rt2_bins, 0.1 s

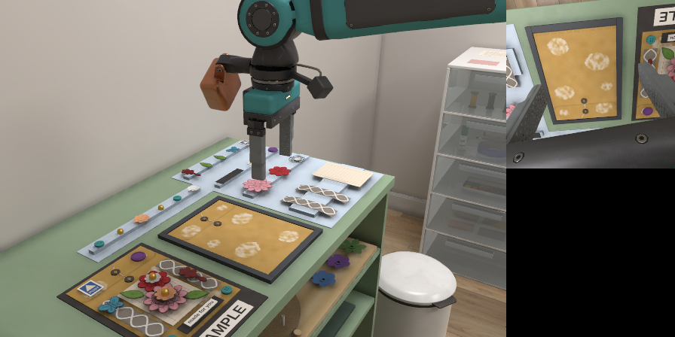R 545 8 181, 0 1 -100, 6 100 1, 95. Camera 290 671 494, 36 -83 -42, -92 -39 -2

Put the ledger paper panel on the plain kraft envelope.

0 126 111 122 128 128 128 35
